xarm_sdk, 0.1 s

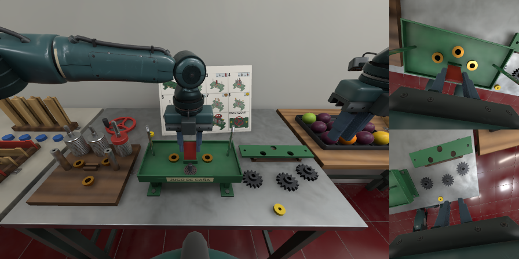R 383 -336 211, 0 0 -100, -1 -100 0, 21. L 420 14 134, -2 0 -100, 0 -100 0, 35. Base. Head 0 38. Camera 116 0 433, 79 0 -61, 0 -100 0
right.set_servo_cartesian([383.4, -336.4, 211.1, 179.9, -0.1, -0.4])
right.set_gripper_position(160)
left.set_servo_cartesian([420.2, 13.6, 134.4, 180.0, 0.9, 0.0])
left.set_gripper_position(273)
base.move(0.0, 0.0, 0.0)
head.move(0.1, 37.8)

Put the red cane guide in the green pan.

right.set_servo_cartesian([383.5, -336.6, 210.9, 179.9, 0.0, -0.4])
left.set_servo_cartesian([420.2, 13.7, 133.4, 179.9, 0.9, 0.0])
left.set_gripper_position(351)
head.move(0.0, 37.8)
